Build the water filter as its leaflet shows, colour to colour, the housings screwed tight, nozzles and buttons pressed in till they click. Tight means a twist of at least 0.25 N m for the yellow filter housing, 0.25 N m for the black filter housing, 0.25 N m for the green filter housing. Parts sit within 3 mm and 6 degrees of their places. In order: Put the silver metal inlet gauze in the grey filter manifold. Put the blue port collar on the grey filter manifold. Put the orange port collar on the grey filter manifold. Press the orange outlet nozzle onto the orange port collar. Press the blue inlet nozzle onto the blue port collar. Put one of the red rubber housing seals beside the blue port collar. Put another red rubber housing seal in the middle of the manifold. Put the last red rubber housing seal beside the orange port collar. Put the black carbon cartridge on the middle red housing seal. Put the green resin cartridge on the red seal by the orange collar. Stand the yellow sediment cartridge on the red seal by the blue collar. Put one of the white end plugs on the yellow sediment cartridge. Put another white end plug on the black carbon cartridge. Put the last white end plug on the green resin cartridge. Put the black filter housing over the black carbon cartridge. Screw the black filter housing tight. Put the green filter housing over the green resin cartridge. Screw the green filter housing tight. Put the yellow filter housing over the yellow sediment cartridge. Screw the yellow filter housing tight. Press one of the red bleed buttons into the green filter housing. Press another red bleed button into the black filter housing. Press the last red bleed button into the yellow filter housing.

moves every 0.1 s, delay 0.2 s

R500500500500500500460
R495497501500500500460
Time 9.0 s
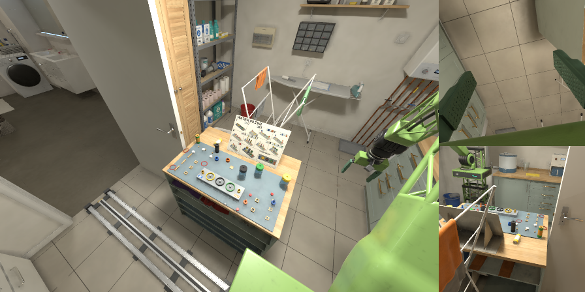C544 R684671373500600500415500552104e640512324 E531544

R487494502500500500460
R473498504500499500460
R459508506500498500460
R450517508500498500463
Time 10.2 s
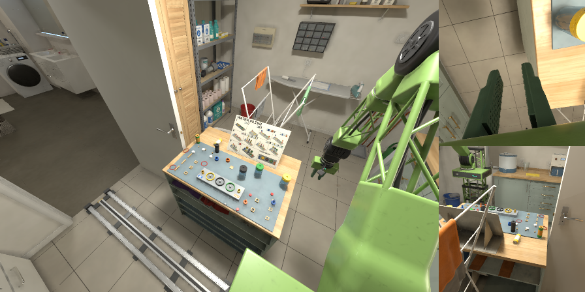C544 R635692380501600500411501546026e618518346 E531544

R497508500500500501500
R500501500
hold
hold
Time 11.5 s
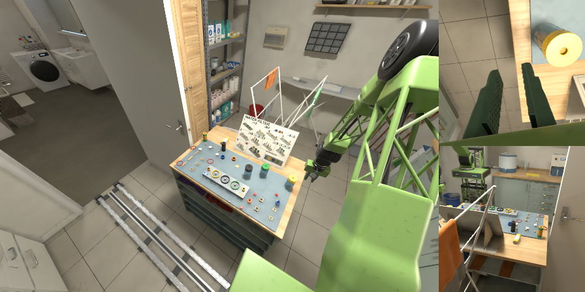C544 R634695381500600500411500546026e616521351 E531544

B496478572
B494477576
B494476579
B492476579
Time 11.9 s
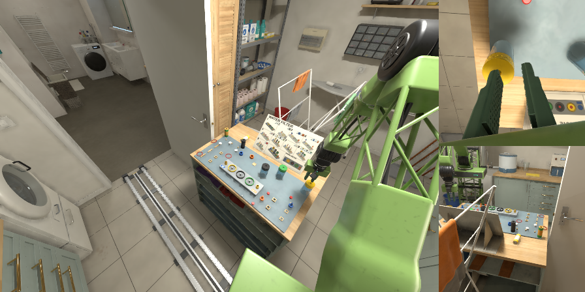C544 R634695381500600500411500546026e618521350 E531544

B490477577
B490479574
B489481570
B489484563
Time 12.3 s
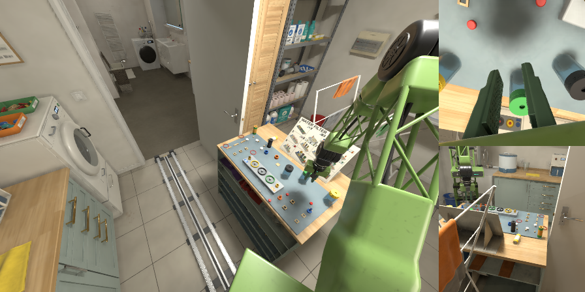C544 R634695381500600500411500546026e615521351 E531544

B491487555
B492490545
B493492535
B495494524
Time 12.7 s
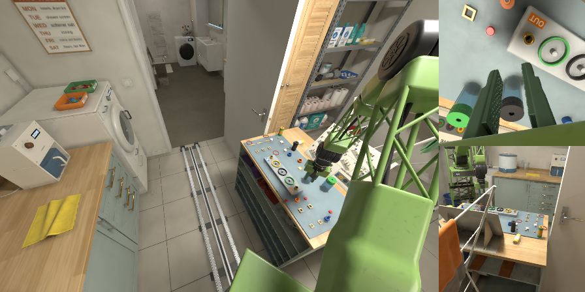C544 R634695381500600500411500546026e616521351 E531544

B498497512
hold
hold
hold
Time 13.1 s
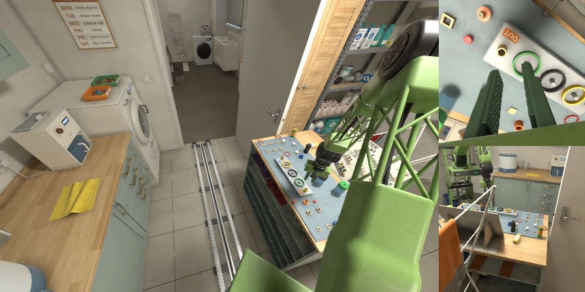C544 R634695381500600500411500546026e618521350 E531544

hold
hold
E490502
E465505
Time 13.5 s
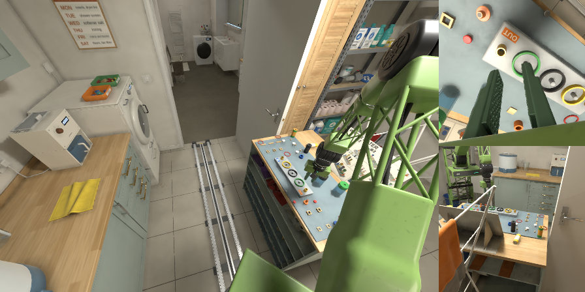C544 R634695381500600500411500546026e618521350 E531544

E431510
E400515
E384518
E387517
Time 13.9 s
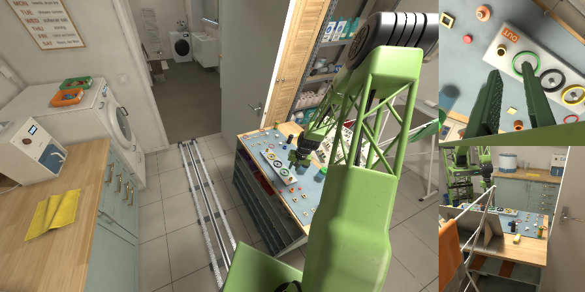C546 R597694408500600500403500525026e588521374 E518546

E410514
E445508
hold
hold
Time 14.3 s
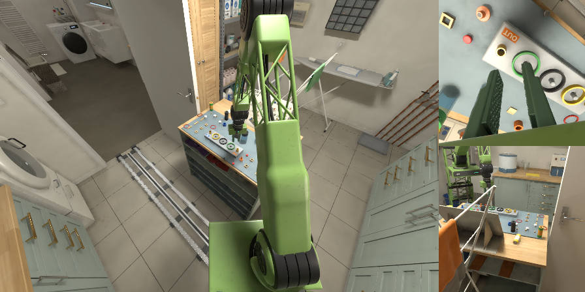C550 R518693433500600500401500483026e524520399 E494550

hold
hold
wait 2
R494500495
R486503490
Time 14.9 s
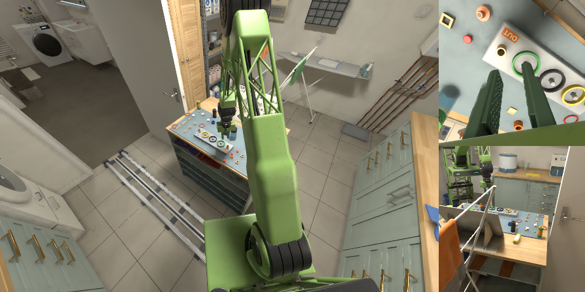C550 R512693433500600500402500480026e519520400 E492550

R476519483
R470536478
R468547477
R471548479
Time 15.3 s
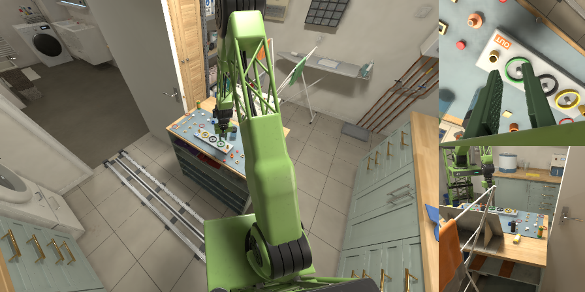C550 R504699428500600500402500480026e509525402 E492550

R481542485
R490533493
R497518497
hold
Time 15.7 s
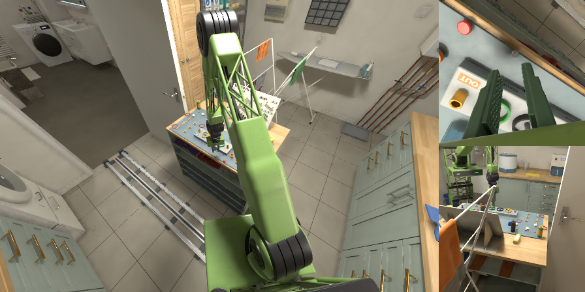C550 R494719420500600500402500480026e497541410 E492550

hold
hold
R500509501
R500517501
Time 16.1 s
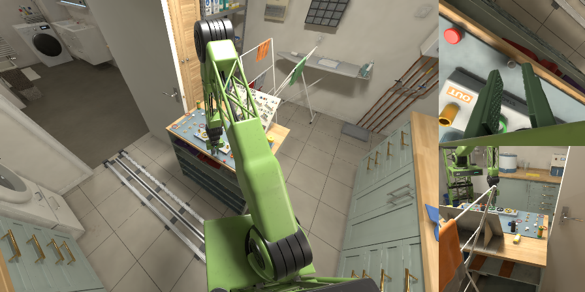C550 R493721420500600500402500480026e497542411 E492550

R500520500
R500517500
R500510500
hold
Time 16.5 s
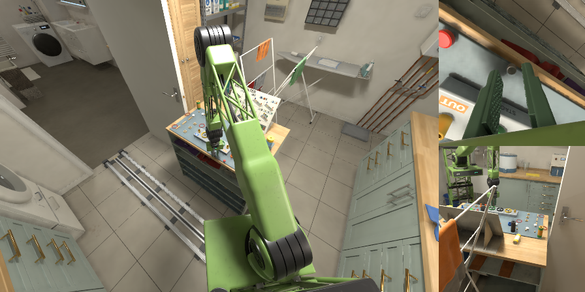C550 R494727420500600500402500480026e495549415 E492550

hold
hold
R500501500500500500474
hold
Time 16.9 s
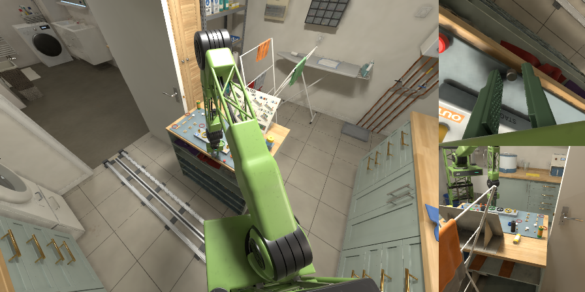C550 R494729420500600500402500480026e495550415 E492550

hold
hold
hold
hold
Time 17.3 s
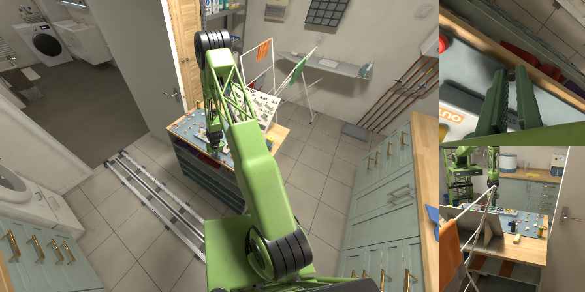C550 R494729420500600500402500480011e495550415 E492550

R500497500
R500487501
R498476503
R492469514
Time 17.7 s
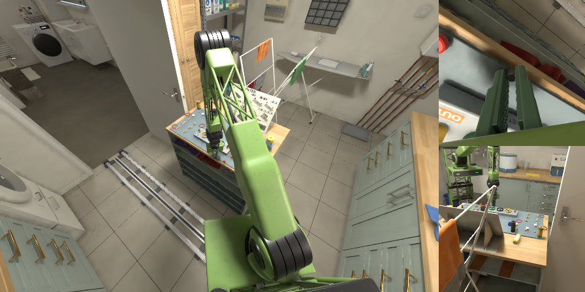C550 R494728420500600500402500480011e496548414 E492550

R484469527
R477476540
R473485548
R470492551
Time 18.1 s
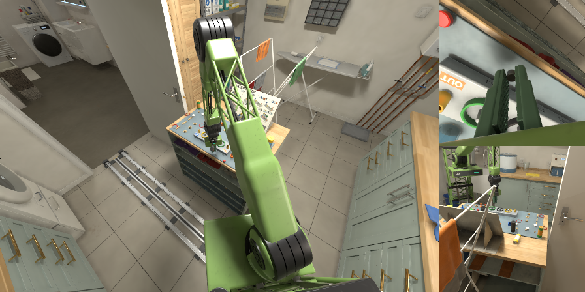C550 R489716428500600500402500480011e496538408 E492550

R470496552
R470497552
R470497552
R470497551
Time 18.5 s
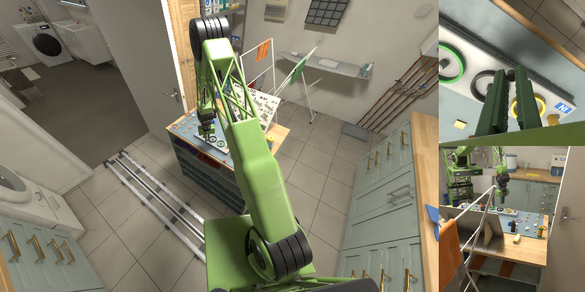C550 R476712450500600499402500480011e492543409 E492550

R472497548
R477498540
R483499528
R491499515
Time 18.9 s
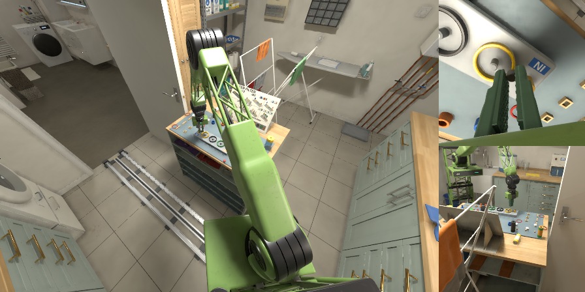C550 R464711471500600499402500480011e488552413 E492550

hold
hold
hold
R500509500
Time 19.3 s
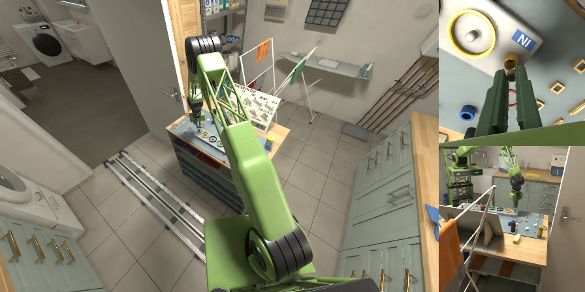C550 R461710477500600500402500480011e487554414 E492550

R500517500
R500517500
R500510500
R500505500
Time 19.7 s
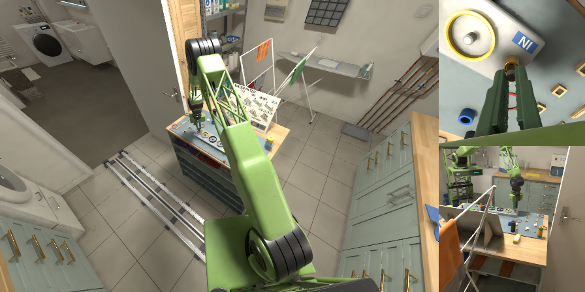C550 R461715477500600500402500480011e486557415 E492550

hold
hold
hold
hold
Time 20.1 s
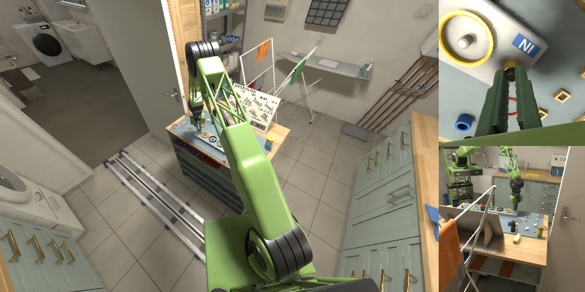C550 R461717477500600500402500480011e486558416 E492550

R500499500500500500510
R500499500500500500508
R500499500
hold
hold
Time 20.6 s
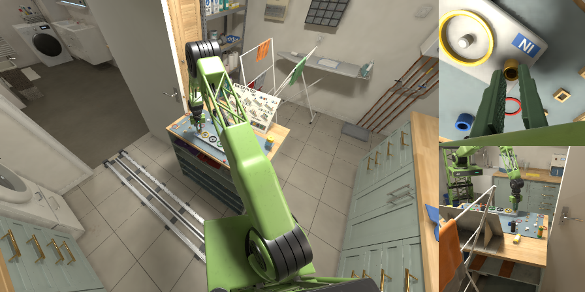C550 R461716477500600500402500480019e486558416 E492550

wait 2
R502490503500500500525
R507482509
R517484522
R527494535
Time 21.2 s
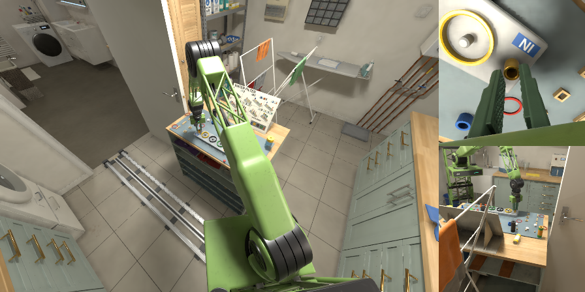C550 R462712479500600500402500480035e488556416 E492550

R532503542
R532508542
R533511543
R533512544
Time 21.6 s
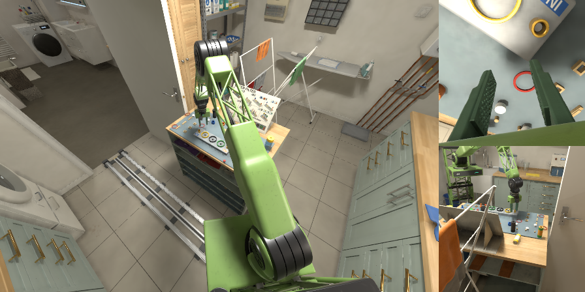C550 R473712493500600499402500480044e498562422 E492550

R529510538
R521508528
R511504515
R504501505
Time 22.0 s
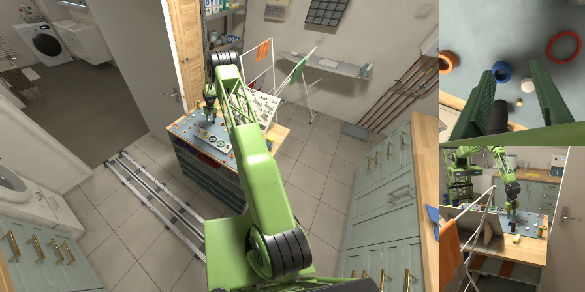C550 R487717511500600499402500480044e507574429 E492550

hold
hold
R500510500
R501519500
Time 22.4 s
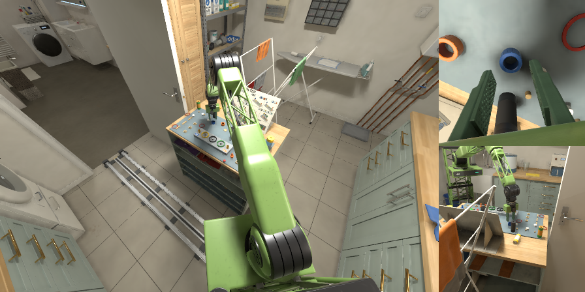C550 R488717512500600500402500480044e507575430 E492550

R501523500
R501519500
R500511500
hold
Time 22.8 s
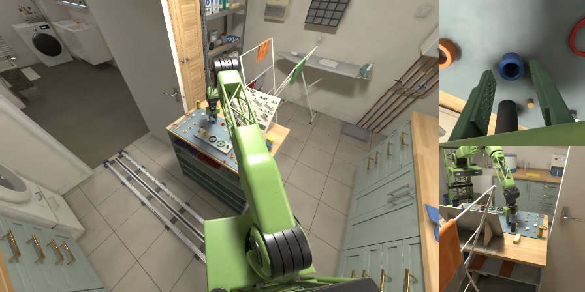C550 R488724512500600500402500480044e507581432 E492550

hold
R500500500500500500460
R500500500500500500460
R500500500500500500460
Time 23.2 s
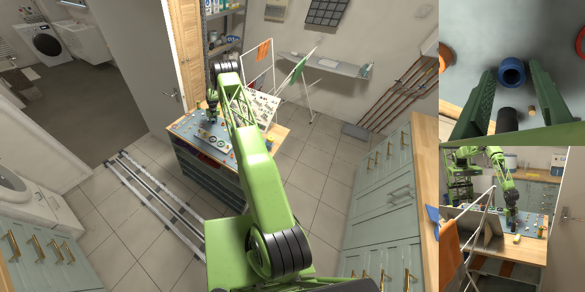C550 R488726512500600500402500480044e507581432 E492550

R500500500500500500463
hold
hold
R500498499
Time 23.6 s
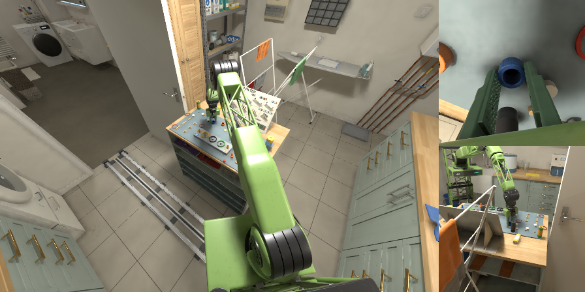C550 R488726512500600500402500480031e507581432 E492550

R499486499
R497473496
R488466484500499500500
R477468470500497500500
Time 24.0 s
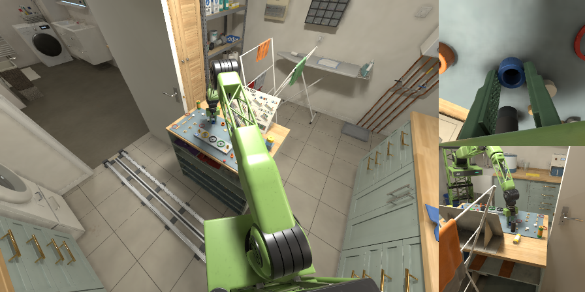C550 R488722512500600500402500480031e507576430 E492550

R468476459500496500500
R463486452499496500500
R462494450499496500500
R463496452499496500500
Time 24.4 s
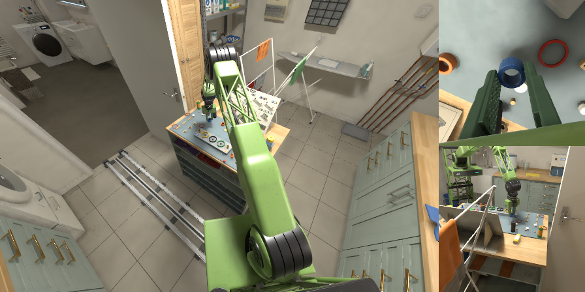C550 R477710498500600501403500476031e498560422 E492550

R470497460499496500500
R478499471
R488499484500499500500
hold
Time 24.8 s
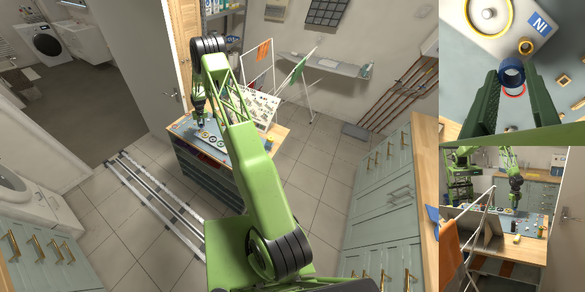C550 R463709479500600500405500470031e488553414 E492550

hold
hold
hold
R500506500
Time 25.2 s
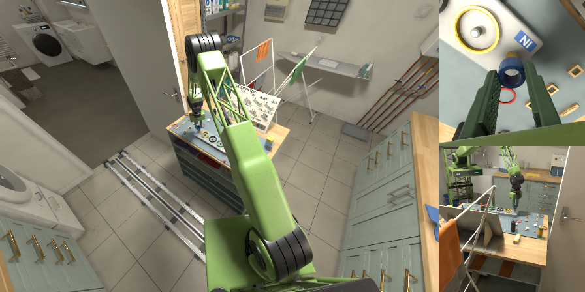C550 R461709477500600500405500470031e487552413 E492550

R500511500
R500513501
R500511500
R500511500
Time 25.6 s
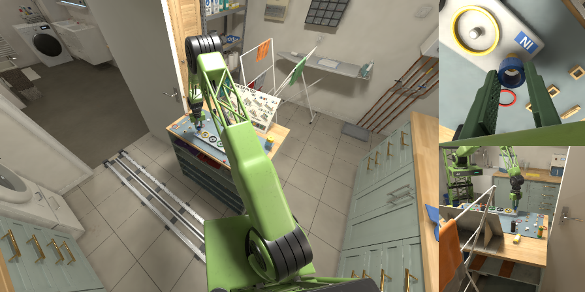C550 R461712477500600500405500470031e487555414 E492550

R499511500
R500512500
R500511500
R500507500
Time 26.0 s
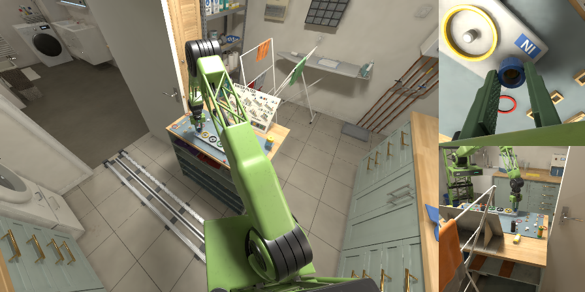C550 R461716477500600500405500470031e486559416 E492550

hold
hold
R500500500500500500513
hold
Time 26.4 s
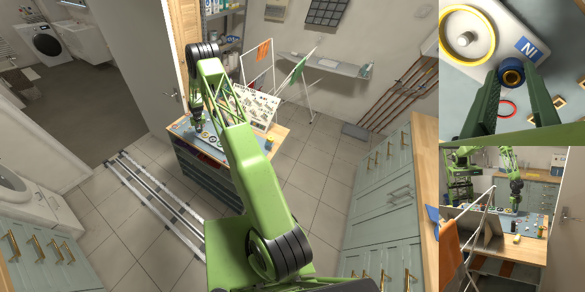C550 R461719477500600500405500470031e486560417 E492550

R500499500
R500496500
R501487500
R504479502
